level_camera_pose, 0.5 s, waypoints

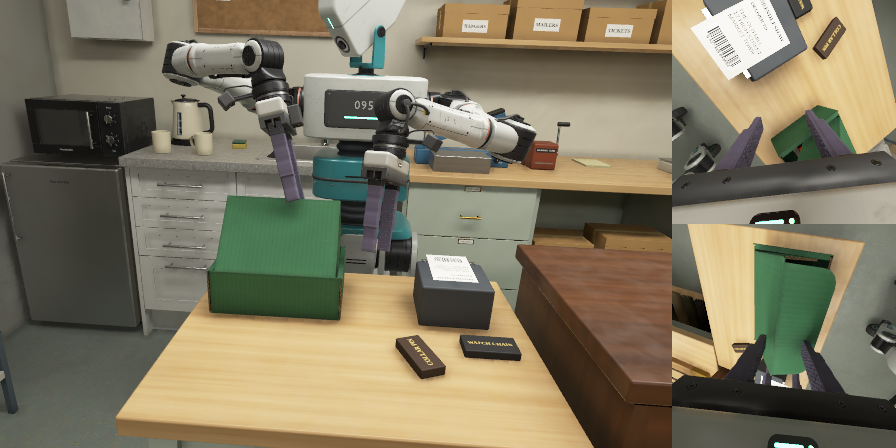R -68 229 824, 25 92 -30, 6 29 95, 60. L 87 315 804, -10 95 -30, -42 -31 -85, 73. Base. Camera 417, 1 32 95, 100 -3 0
R483557456525592470506529595060 L522579451490595470458469415073 B500500500

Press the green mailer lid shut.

L514578446476597500492498400092
